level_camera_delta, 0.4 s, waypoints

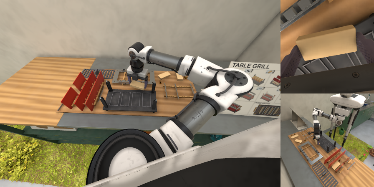R -16 452 420, 0 100 1, 94 0 -35, 98. Base. Head -16 53. Camera 536, 0 80 60, 100 0 0

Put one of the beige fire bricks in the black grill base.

R461494456500572501488 B500500500 E501500
